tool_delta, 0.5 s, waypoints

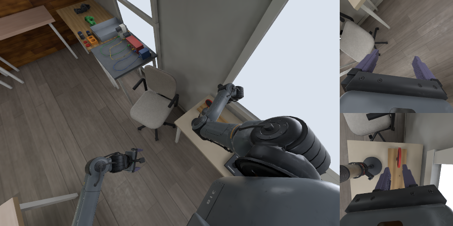R 360 805 505, -21 93 31, 61 -12 78, 34. L -189 798 85, 25 95 19, -10 22 -97, 94. Base. Camera 1045, 0 89 45, 100 0 0

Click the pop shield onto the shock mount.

R501516544501526527500 L500500500 B500500500
